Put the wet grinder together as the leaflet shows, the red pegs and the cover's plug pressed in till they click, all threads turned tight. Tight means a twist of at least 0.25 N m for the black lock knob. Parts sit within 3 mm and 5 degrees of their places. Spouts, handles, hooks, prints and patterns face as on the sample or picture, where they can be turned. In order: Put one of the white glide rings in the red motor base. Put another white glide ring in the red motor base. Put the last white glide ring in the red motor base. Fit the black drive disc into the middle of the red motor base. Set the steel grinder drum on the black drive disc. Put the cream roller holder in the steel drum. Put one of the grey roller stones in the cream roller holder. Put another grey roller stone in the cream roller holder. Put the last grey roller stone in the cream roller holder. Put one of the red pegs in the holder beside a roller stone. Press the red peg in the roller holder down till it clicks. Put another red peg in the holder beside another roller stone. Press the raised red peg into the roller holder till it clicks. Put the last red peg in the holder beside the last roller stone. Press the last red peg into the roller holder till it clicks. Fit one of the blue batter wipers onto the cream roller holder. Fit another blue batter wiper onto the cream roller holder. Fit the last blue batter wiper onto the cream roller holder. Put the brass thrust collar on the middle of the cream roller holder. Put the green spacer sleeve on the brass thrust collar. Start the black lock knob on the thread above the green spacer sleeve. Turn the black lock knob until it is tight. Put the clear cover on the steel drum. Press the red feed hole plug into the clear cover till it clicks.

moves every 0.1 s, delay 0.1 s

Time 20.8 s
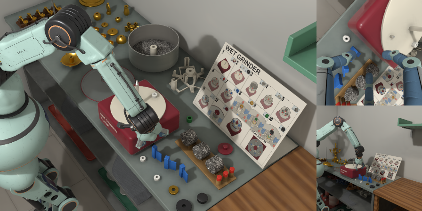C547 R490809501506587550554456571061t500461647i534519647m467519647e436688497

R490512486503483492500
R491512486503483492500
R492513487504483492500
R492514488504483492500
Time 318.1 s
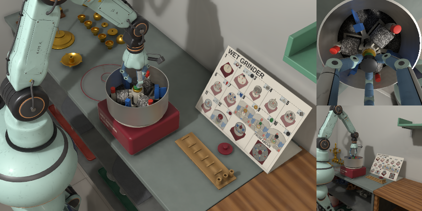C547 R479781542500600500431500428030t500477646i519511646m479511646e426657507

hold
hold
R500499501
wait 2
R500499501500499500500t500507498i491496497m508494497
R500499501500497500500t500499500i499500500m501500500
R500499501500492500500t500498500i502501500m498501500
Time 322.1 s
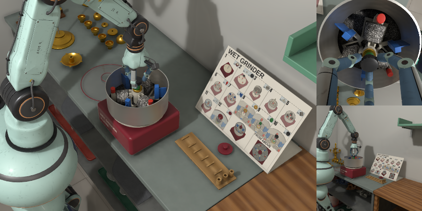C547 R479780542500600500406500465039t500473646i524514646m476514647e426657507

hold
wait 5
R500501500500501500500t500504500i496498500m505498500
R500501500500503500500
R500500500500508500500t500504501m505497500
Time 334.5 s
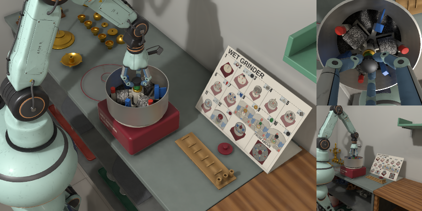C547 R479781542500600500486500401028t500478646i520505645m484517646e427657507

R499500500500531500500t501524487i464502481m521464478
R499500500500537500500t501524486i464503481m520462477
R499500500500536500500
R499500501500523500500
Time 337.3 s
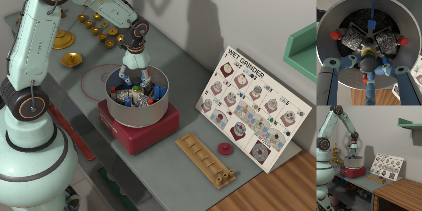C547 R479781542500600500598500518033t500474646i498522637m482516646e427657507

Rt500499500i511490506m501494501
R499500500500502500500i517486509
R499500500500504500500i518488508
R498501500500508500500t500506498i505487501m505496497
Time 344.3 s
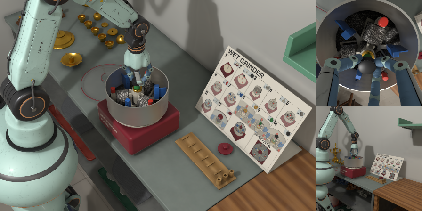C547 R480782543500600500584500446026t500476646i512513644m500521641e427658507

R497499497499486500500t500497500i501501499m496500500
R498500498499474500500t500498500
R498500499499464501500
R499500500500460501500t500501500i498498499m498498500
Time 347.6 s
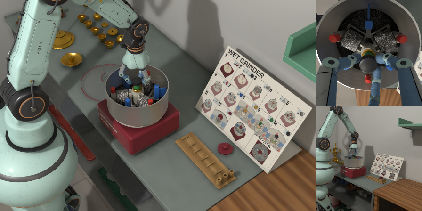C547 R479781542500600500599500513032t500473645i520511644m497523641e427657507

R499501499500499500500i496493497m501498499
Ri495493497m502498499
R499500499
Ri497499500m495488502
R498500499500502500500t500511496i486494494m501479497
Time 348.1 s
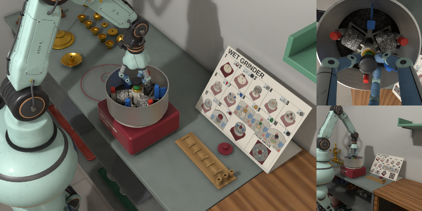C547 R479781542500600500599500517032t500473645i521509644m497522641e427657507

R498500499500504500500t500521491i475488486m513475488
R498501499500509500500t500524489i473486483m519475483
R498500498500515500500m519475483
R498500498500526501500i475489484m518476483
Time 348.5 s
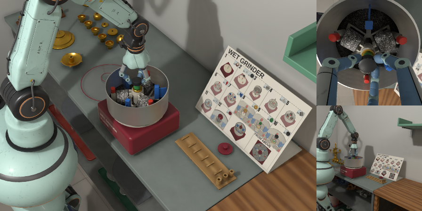C547 R479782542500600500599500510027t500474645i518507644m496519642e427657507

R498500498500536501500i474490484m516475484
R498500498499541500500
R498499497499539500500i473494485m511474486
R498499497500525500500t500524488i471494484m510473487
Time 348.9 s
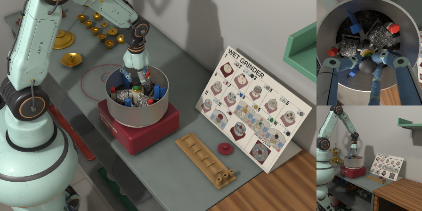C547 R479782543500600500593500464025t500476645i518503643m503520639e427658507

Rt500523489i472497486m508474489
hold
Rt500523488m505473490
Rt500518492i479495489m506480492
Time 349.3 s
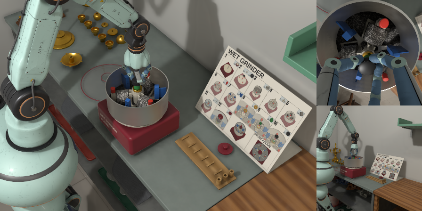C547 R480782543500600501584501446022t500478644i516500643m506519638e427658508

Rt500506498i492500497m503494498
Rt500499500i501501500m499500500
R497499495t500497500i502502500m497501500
R498499496499501500500t500496499i502503499m494501500
Rt500483501i513515502m469505506
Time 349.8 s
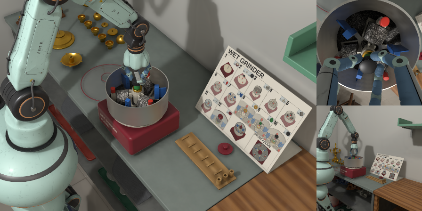C547 R479782542500600501584501445030t500475645i521500644m506521638e427658507

Rt500480501i515518502m458503507
Rt500490501i512517502m458503505
Rt500501500i504508501m481498502
Ri499502501m498496501
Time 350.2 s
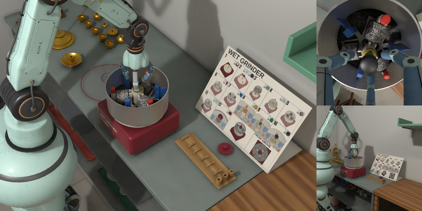C547 R479781542500600500583500445066t500458646i534519646m464524645e427657507

hold
Rt500501501m504497501
hold
hold
hold
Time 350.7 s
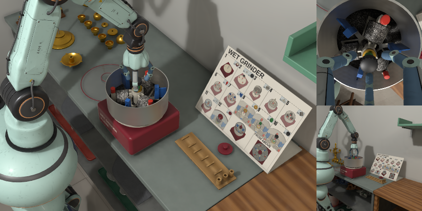C547 R479781542500600500583500445060t500462647i533519647m467519647e427657507

hold
hold
R500499500
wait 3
Rt500506500i496498500m504497500
hold
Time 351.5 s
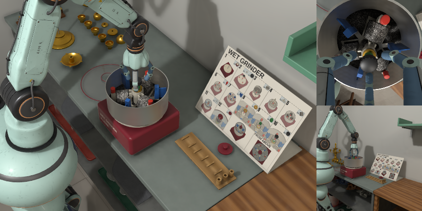C547 R479781542500600500583500445059t500462647i533519647m467519647e426657507

R500499500t500506500i496498500m504497500
Rt500506500i496498500m504498500
Rt500506500i496498500m504498500
Rt500506500i496498500m504498500
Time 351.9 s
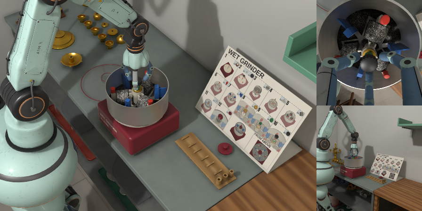C547 R479781542500600500583500445046t500471647i527516647m472516647e426657507

Rt500506500i496497500m504498500
Rt500506500i496497500m504498500
Rt500501499i496497500m504498500
Ri496498500m504497500
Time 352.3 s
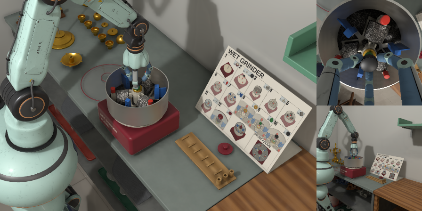C547 R479781542500600500583500445035t500476648i523513647m477513647e426657507

Ri496498500m504497500
Rt500502499i499500499m501499499
Rt500512496i489494495m511494495
Rt500520492i478488488m522488488
R500500500t500525487i472484482m528485482
Rt500524488
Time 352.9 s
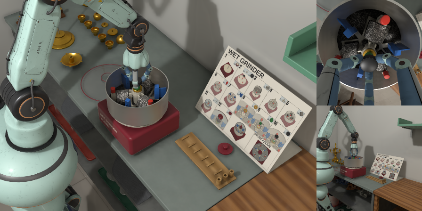C547 R479781542500600500583500445029t500478646i519511646m480511646e426657507

Rt500523488i474484483
hold
Ri474483483
R500499500
R500498500
hold
R500498500500501500500
hold
R500498500500505499500
R500498500500511499500
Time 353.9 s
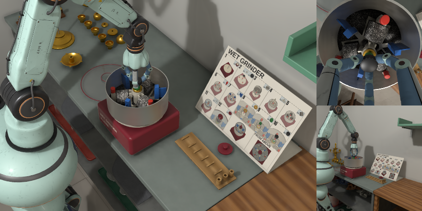C547 R479781542500600500582500443029t500478646i519511646m480511646e426657507

R500498500500516500500
R501498500500519500500
R501498500500519500500i472486482m524482483
R501498500500518500500i471488483m522480484
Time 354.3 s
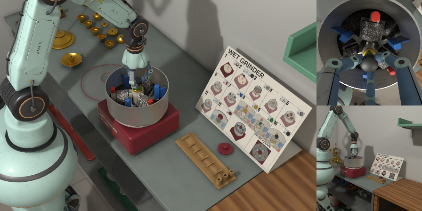C547 R479781542500600500566500425029t500478646i522507646m484515645e426657507

R501498500500514500500i469490482m521478484
Ri468492482m520477484
Ri468493482m518476484
Ri467494482m518475484
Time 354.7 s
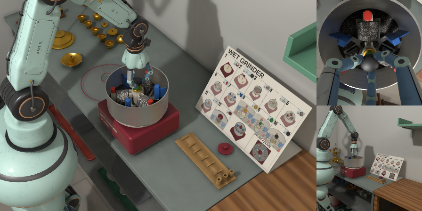C547 R478781542500600500554500416029t500478646i522505646m485516645e426657507

Ri467495482m517474484
Rt500512495i483495493m511488493
R501499500t500501500i500499500m501500500
Rt500498500i502501500m498501500
Rt500496500i503503500m496501500
Rt500490500i507508500m489503500
Rt500476499i517515500m476509500
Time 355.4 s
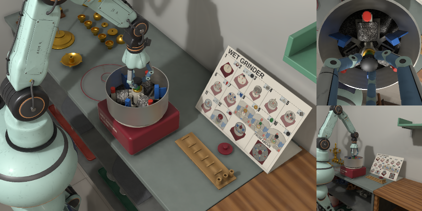C547 R479781542500600500554500416036t500473647i525507646m482518646e426657507

Rt500469500i524519501m469512501
Rt500466500i530521500m466515500
Rt500475500i524517500m475512500
hold
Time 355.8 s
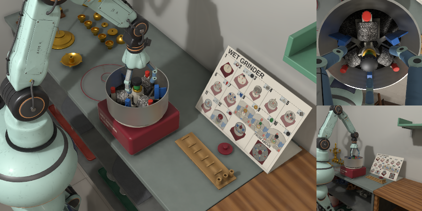C547 R479781542500600500554500416109t500436647i554529648m447532647e426657507

hold
hold
Rm499500500
hold
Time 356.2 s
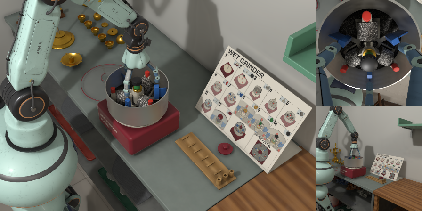C547 R479781542500600500554500416129t500427647i563536647m438537647e426657507

hold
hold
R500500501500503500500
R499501501500507500500
R499501500500511500500
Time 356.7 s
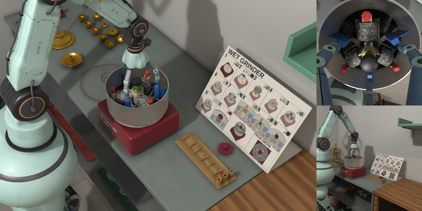C547 R479781542500600500552500414130t500427647i563536647m437537647e426657507

R499501500500514500500
R500502500500513500500
R500503500500510500500
R500502500500506500500
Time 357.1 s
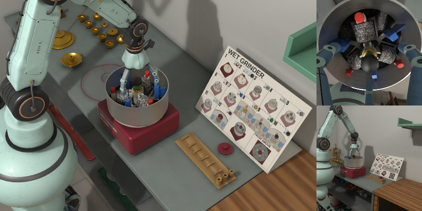C547 R478781542500600500535500407130t500427647i563536647m437537647e426657507

R500501500500503500500
hold
hold
R500509500500499500500
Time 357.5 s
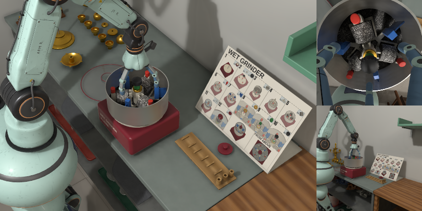C547 R478782542500600500530500404130t500427647i563536647m437537647e427658507

R500517500
R500517500500498499500
R500512500500497499500
R500507500500496500500
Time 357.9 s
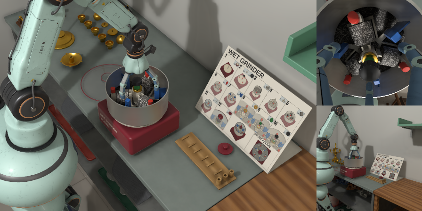C547 R478788542500600500531500405130t500427647i563536647m437537647e430659509

R500502500500495500500
R500500500500495500500
R500500500500495500500
hold
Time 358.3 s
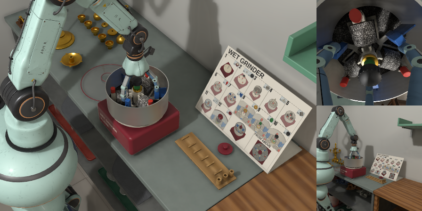C547 R478789542500600500538500407130t500427647i563536647m437537647e431660510

hold
R500500500500498500500
R500500500500497500500
hold
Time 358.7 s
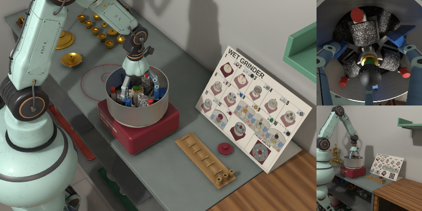C547 R478789542500600500541500409130t500427647i563537647m437536647e431660510

Ri501499499
Rm500501499
hold
Ri501499500
R500500500500498500500i501498500
R500500500500497500500m501502500
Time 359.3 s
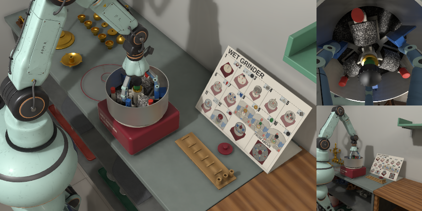C547 R478789542500600500542500409130t500427647i563537646m436536646e431660510

hold
Ri502498500
hold
Rt500501500
Rt500506500i495495500m507498500
R500499500500502500500t500512500i489493500m512494500
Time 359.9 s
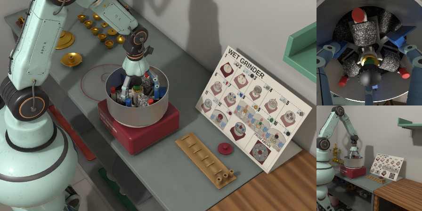C547 R478789542500600500543500410130t500427647i563537646m437536646e431660510

R500496500500504500500t500512500i489493500m512494500
R500484500500503500500i489493500m512494500
R499471500t500505500i489493500m512493500
R498464502t500504500i489494500m511493500
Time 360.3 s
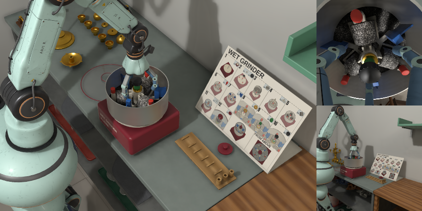C547 R478786542500600500539500408103t500439646i551530646m449530646e429659509

R495464507500498500500t500506500i489494500m511493500
R487476522500497500500t500508500i490494500m509495500
R478490538500496500500t500509500i496497500m504498500
R474498546500495501500t500509500i497498500m503498500
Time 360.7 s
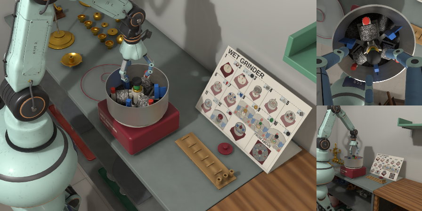C547 R476772546501600500541500409078t500446647i538522646m462522646e421655505

R474501546500495501500t500507500i499500500m500500501
R474508544500495500500t500505500i490495499m509495499
R475516543501495500500t500504500i499499500m501499500
R477525540501495501500t500504499i496498499m504498499
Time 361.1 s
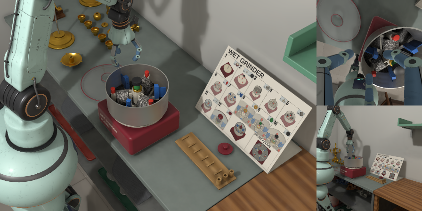C547 R464773566501600499548499412066t500456647i534520646m466520646e420657513

R480533536501495501500t500503500i503502501m497502501
R483539531501496500500
R484543528501496500500
R485543527501496500500
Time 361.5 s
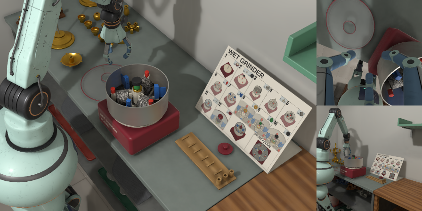C547 R455787582500600499554499416063t500460646i533520647m466519647e423664527

R485543526501495500500
R485543526501495500500
R485543526500496500500
R487540524500496500500
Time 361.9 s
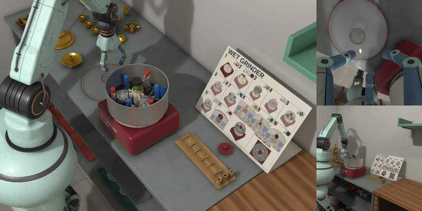C547 R448806594500600500560500420064t500460647i534520647m466520647e426675543

R489535521501496500500
R493526513
R496518506
R499508501
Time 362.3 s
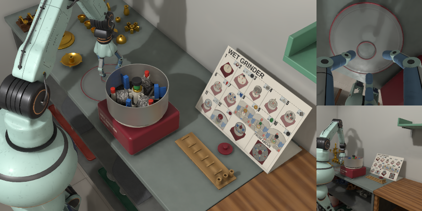C547 R444821603500600499564499423064t500460647i534520647m466520647e426687554

R500502500
hold
R500500500
R500501500
R499509501
